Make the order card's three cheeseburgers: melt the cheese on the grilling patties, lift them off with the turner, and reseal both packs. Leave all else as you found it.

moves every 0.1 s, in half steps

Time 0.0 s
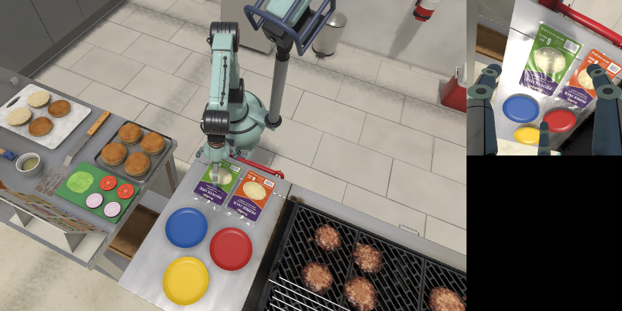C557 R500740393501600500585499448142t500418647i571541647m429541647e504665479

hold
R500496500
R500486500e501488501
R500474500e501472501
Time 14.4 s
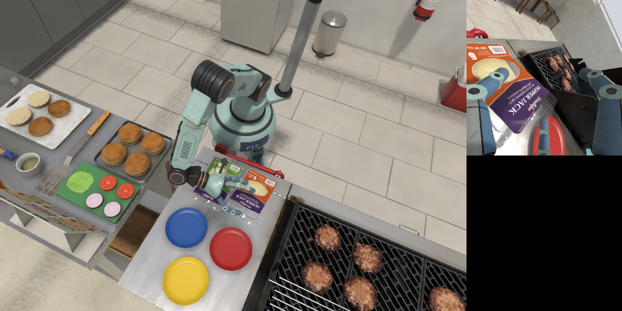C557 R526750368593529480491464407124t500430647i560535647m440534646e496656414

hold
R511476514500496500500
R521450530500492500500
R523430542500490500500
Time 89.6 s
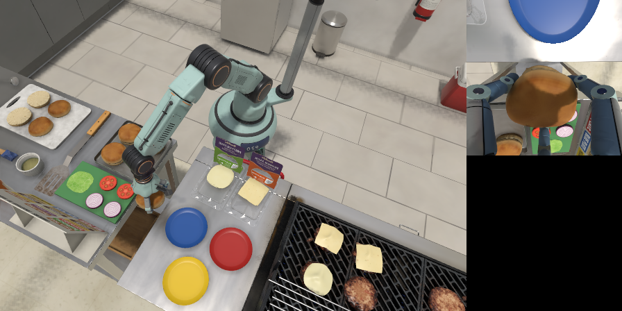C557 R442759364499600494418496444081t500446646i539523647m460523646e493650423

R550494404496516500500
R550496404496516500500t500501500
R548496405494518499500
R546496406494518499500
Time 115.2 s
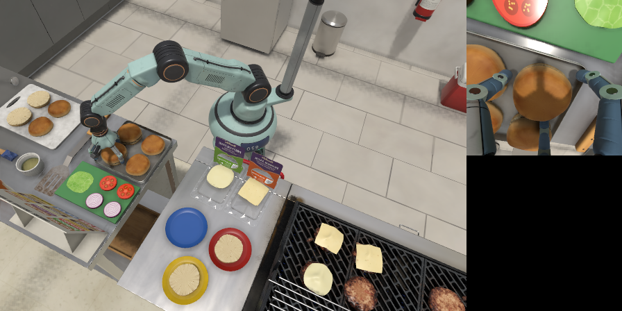C557 R388774424500600500422500563113t500435647i556532646m444532646e460666446

R499532498
R500520500
hold
R501500502
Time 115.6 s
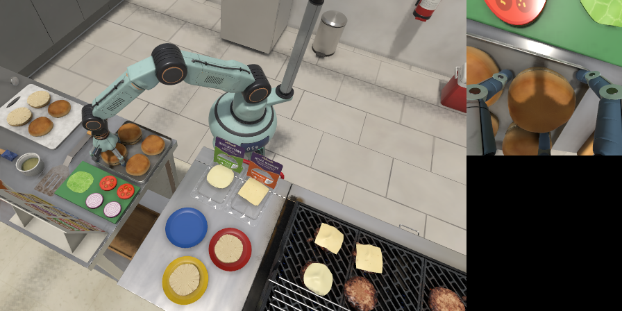C557 R388777424500600500422500563113t500435647i556532646m444532646e459668445

Rt500509500i494497500m505497500
R500500500t500514500i489493500m511494500
Ri489493500m511494500
Rt500499500i498498501m503498501
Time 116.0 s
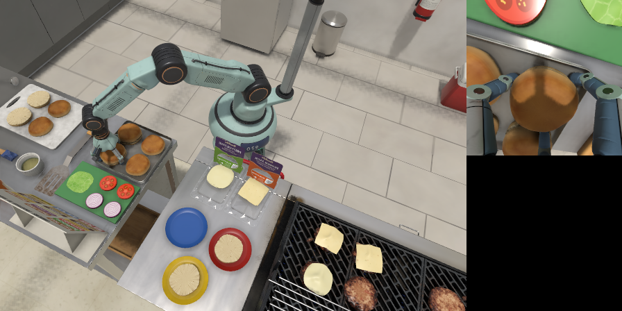C557 R388777424500600500422500563091t500447647i546526646m453528646e459668445

Rt500497500i500500501m501499501
Rt500498500i500500501
Rm502498500
Rt500503500i498499500
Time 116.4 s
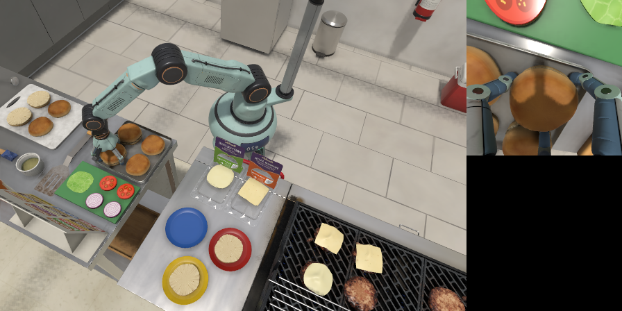C557 R388777424500600500422500563095t500444647i547527647m452528647e459668445

Rm503498500
R500494500i498499500
R500464500t500502500
R505432497
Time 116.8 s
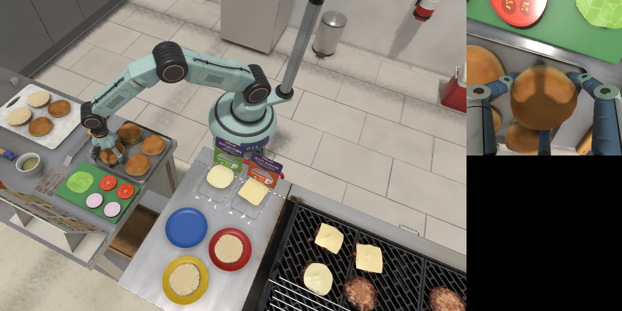C557 R388772424500600500422500563092t500445647i546526647m453528647e460667446

R525424477t500502500i498499500m502498500
R549434454t500502500
R567460438
R575482428500500500500t500502500m503498500
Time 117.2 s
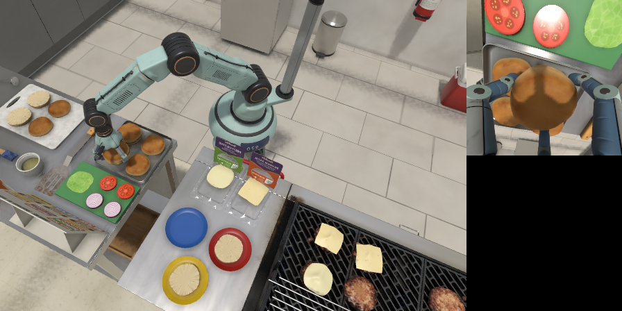C557 R400760413500600500422500563090t500446647i545526647m454527647e469656443

R578494426i498499500
R578496426i498499499
R578496426t500503499
R578494426i498499499
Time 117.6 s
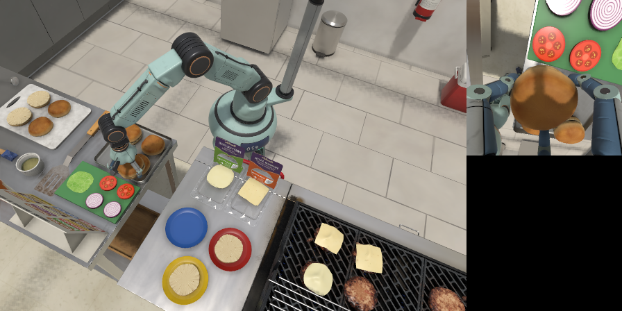C557 R415760399500600500422500563088t500447647i544525647m455526647e480650436

R578494426t500503500i498499500m503498499
R580496425t500503500i497499500
R578496426m504498499
R578494426t500503500i497499500m503498500
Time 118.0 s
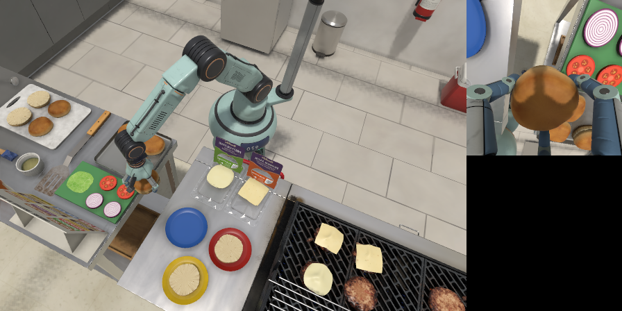C557 R434758381500600500422500563084t500449646i542525647m457525646e489648429

R578494426
R578494426
R578496426i499499500
R577496427
